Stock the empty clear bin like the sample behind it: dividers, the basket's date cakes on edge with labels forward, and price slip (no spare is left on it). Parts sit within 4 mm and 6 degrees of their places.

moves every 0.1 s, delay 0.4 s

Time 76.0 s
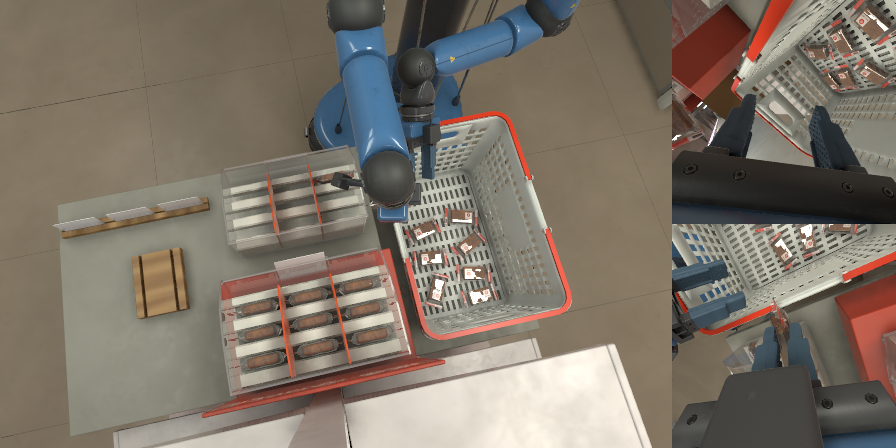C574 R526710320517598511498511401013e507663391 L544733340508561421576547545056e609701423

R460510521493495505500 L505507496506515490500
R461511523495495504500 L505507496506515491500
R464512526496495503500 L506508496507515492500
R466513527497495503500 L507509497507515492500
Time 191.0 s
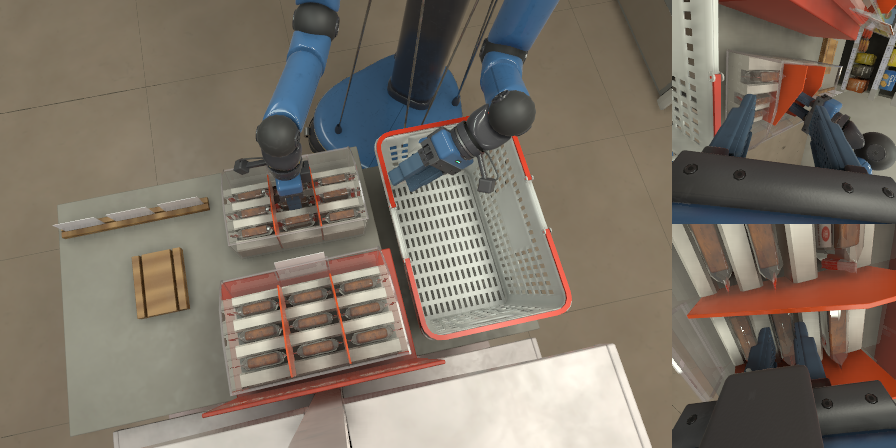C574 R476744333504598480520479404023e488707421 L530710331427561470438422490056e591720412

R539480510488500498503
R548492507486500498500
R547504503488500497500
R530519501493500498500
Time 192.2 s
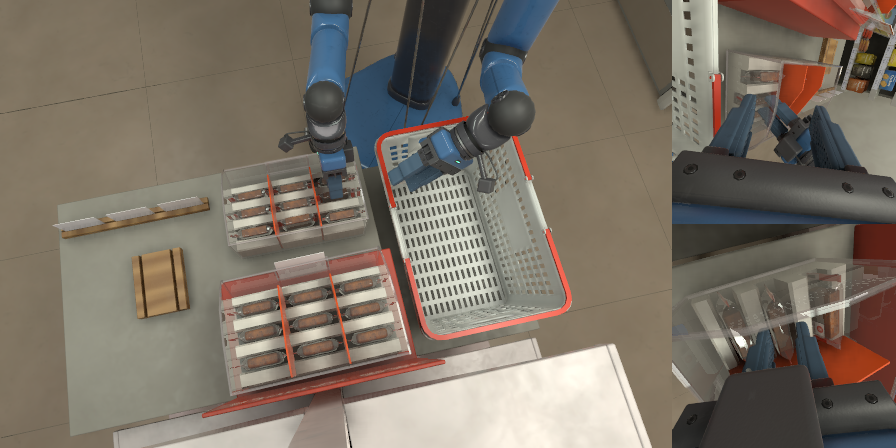C574 R498743338509590457518457412026e496716438 L530710331427562470438422490056e591720412

R500500500500500500486
hold
hold
hold
R500499500
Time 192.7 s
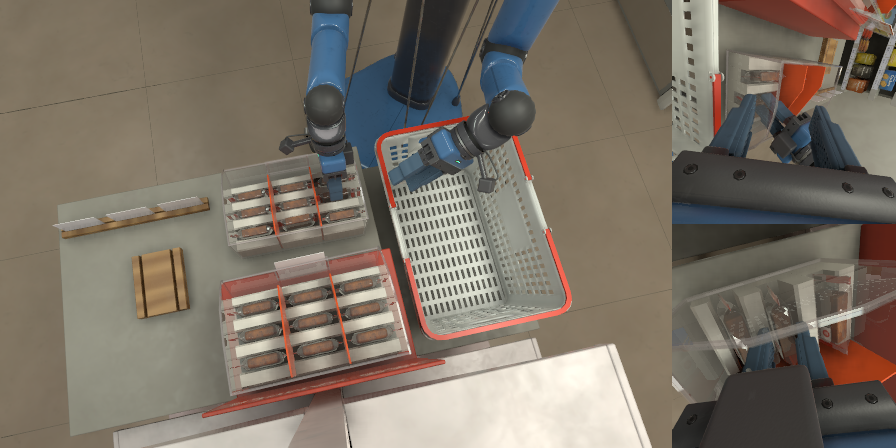C574 R498745338509590457518456412026e496716439 L530710331427561470438422490056e591720412

R500496500504500501500
R501493499508500501500
R501492498509500502500
R501493499510500502500
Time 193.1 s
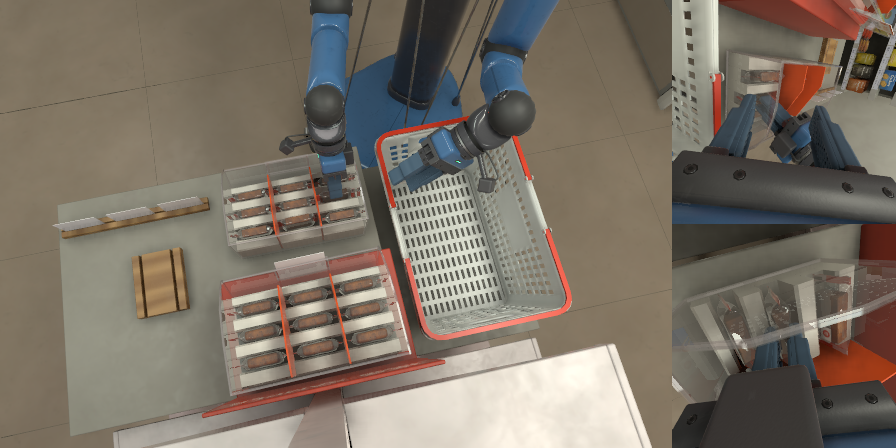C574 R499745338509590457518456412013e496716439 L530710331427561470438422490056e591720412

R501494499512500502500
R501496500513500502500
R500502501508500502500
R500508502
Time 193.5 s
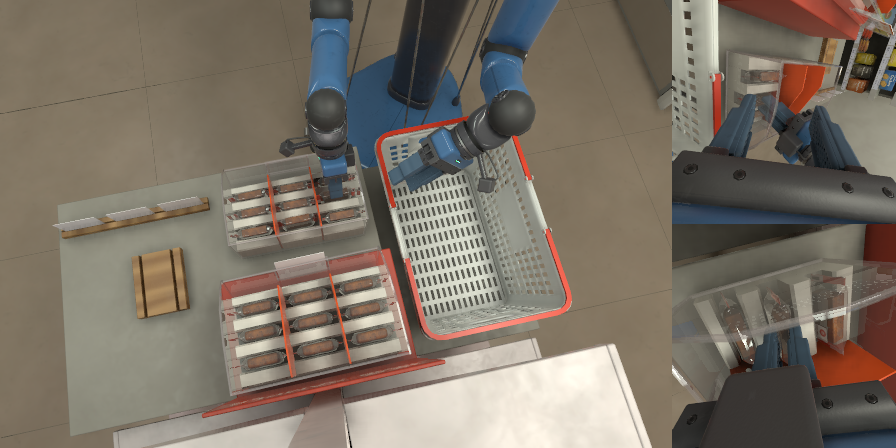C574 R499743337507594466519465408013e496714433 L530710331427561469438422490056e591720412

R500509502
R500506501500500500511
R500503500
R500501500
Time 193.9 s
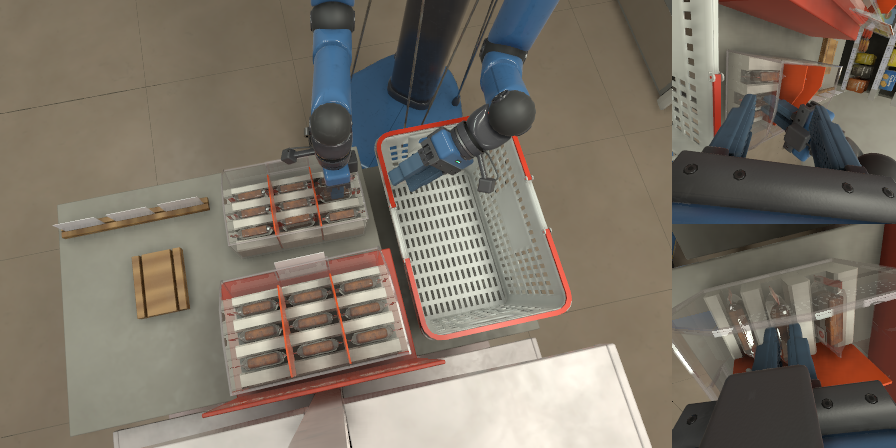C574 R499742337504598481520481404013e497710425 L530710331427561470438422490056e591720412

hold
hold
hold
hold
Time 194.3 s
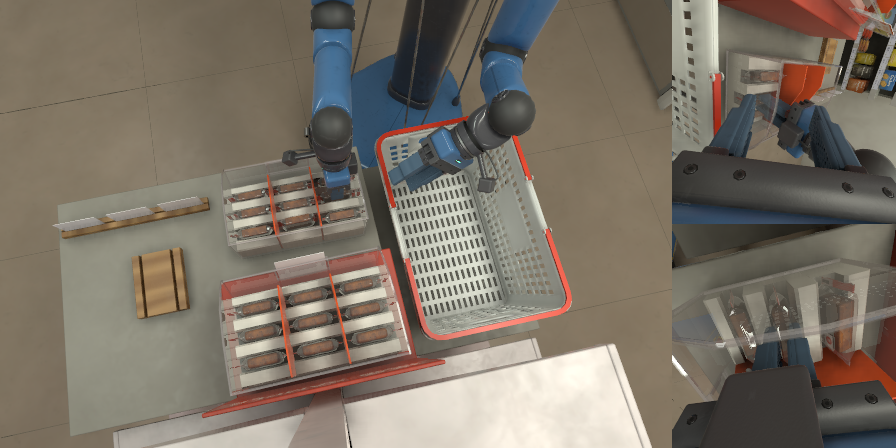C574 R499745338503598481520481404018e497710425 L530710331427561469438422490056e591720412

hold
R500494501
R499486502
R498478504499499501500
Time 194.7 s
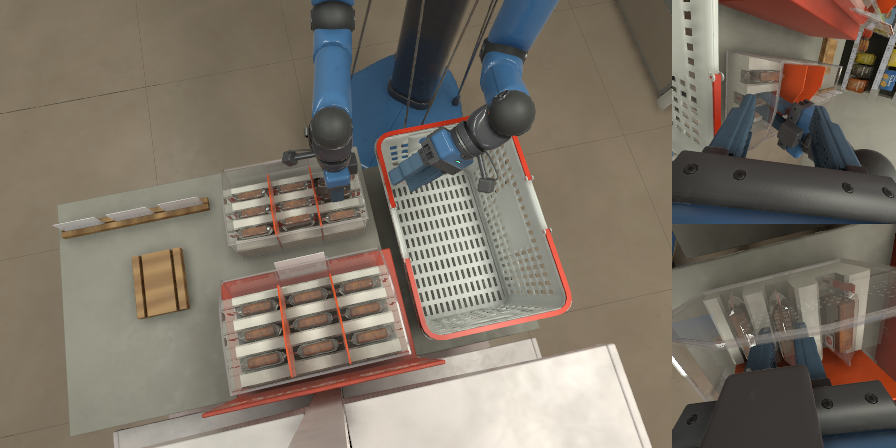C574 R499745338503598481520481404024e497710425 L530710331427561469438422490056e591720412

R496473504499498503500
R491474502498496508500
R487478500496494513500
R485480499495494515500
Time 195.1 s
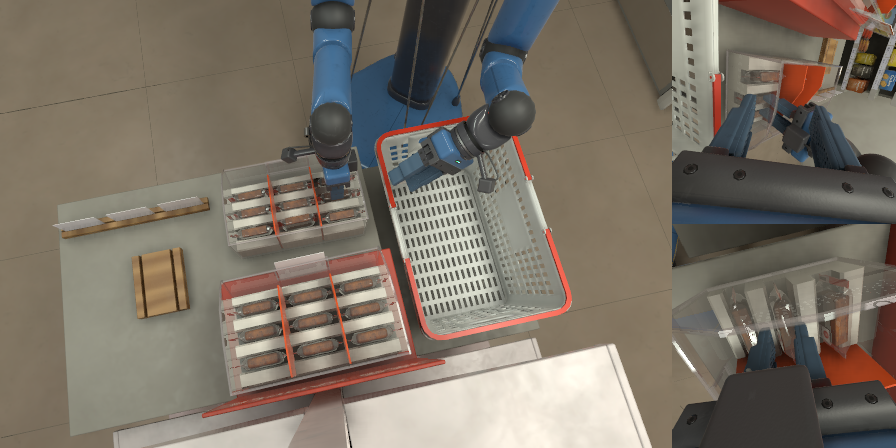C574 R499741338503598481520481404024e497710425 L530710331427561470438422490056e591720412

R484479499495493516540
R484477499496493516540
R484476499497493515540
R484474500497493515540
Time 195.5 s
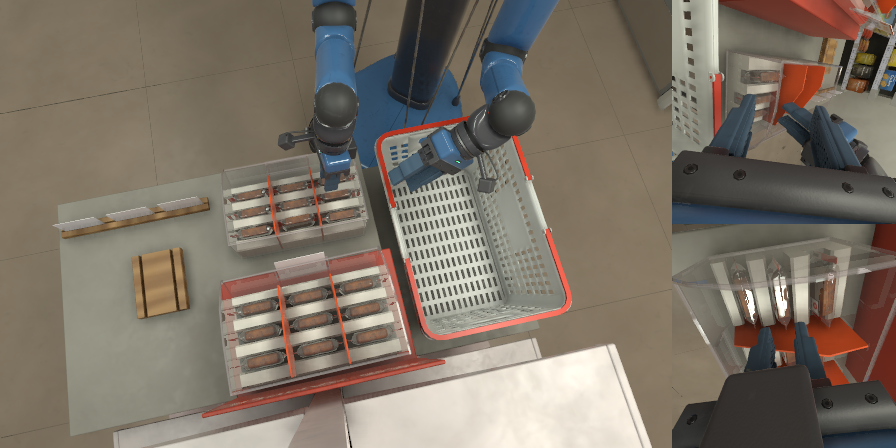C574 R494730339491597476530480407024e497710424 L530710331427561470438422490056e591720412

R484473501497493516540
R486473502498494515540
R487472504499495513527
R489473504500495511500
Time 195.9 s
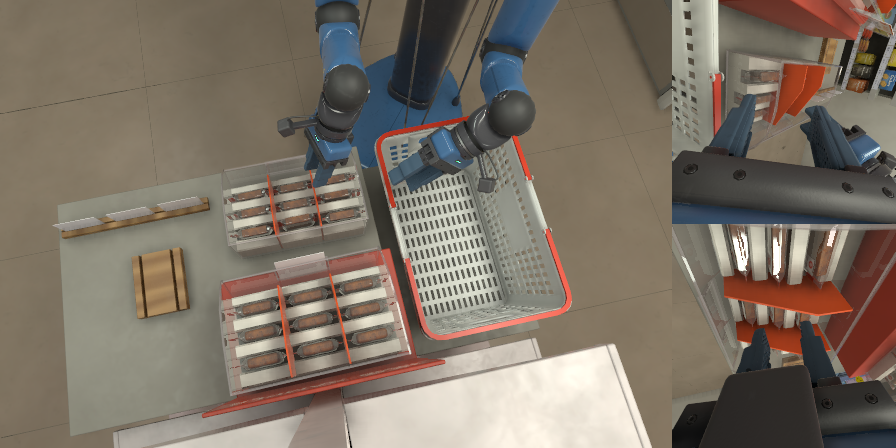C574 R486718338470589467546483413049e499710424 L530710331427561470438422490056e591720412

R492478504501496509500
R496487503
hold
hold
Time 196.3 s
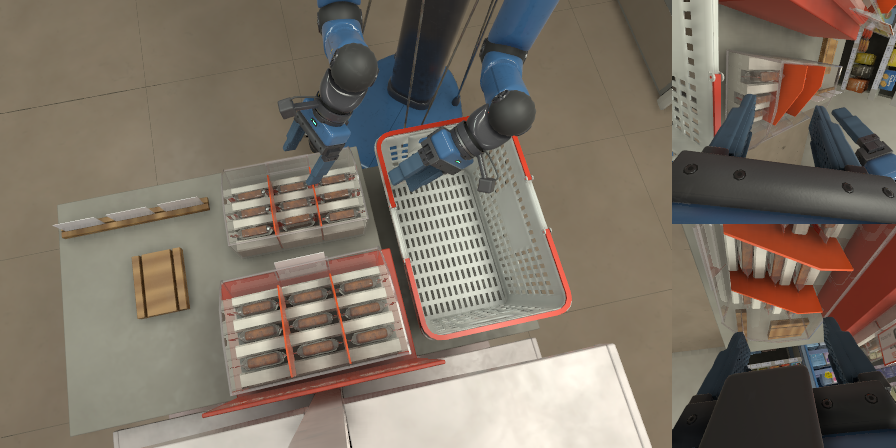C574 R481707340457582462555490417086e500710424 L530710331427561470438422490056e591720412

hold
R505513495499502496460
R510525490499504491460
R514529487501506487460
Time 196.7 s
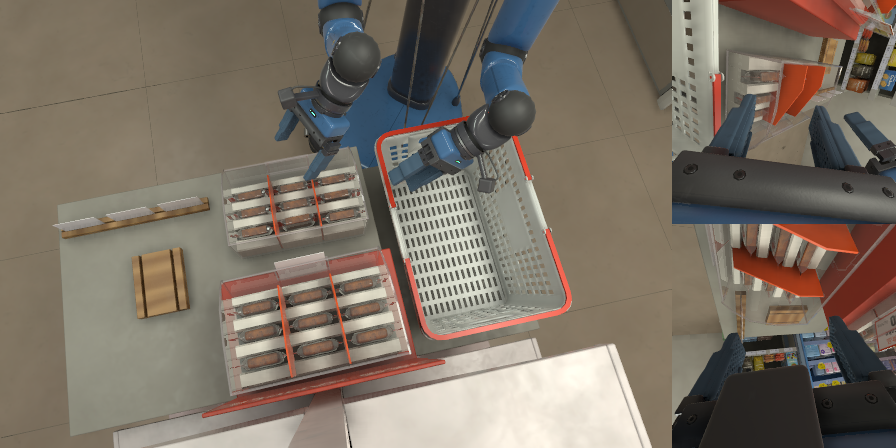C574 R479702341453579462558494418090e501709422 L530710331427561470438422490056e591720412

R517527486502507485460
R518525487503507484462
R518522490503508484500
R517520493503508484500
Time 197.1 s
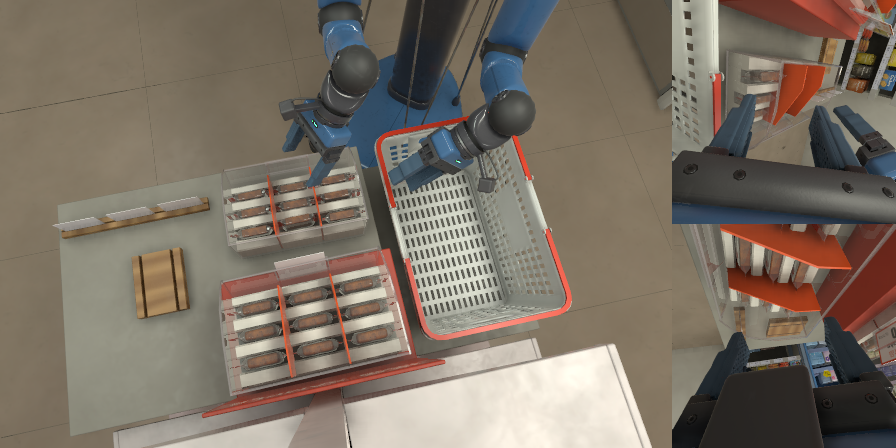C574 R483711337461585464552488415066e500709422 L530710331427561469438422490056e591720412

R517519495503507484500
R518516493504507484500
R519512488506507485500
R518510484507506487500
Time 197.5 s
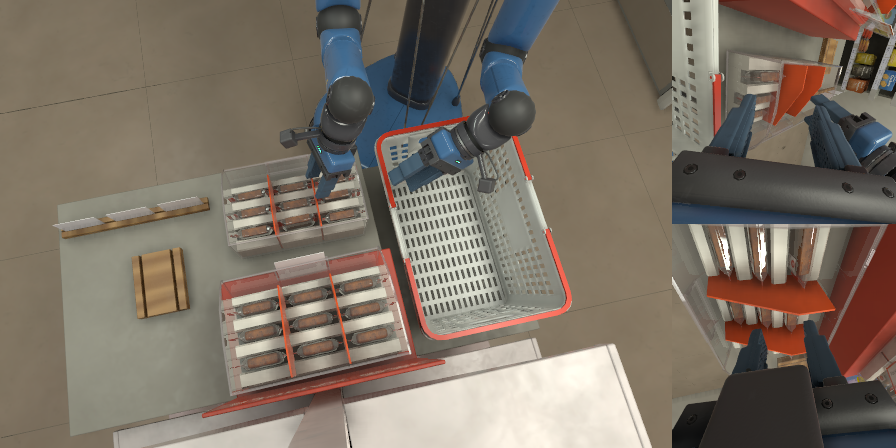C574 R490720332476593471539482410033e500707418 L530710331427561469438422490056e591720412

R516511483507505489500
R509518489507503494500
R503525496506500499500
R500525499504500500500
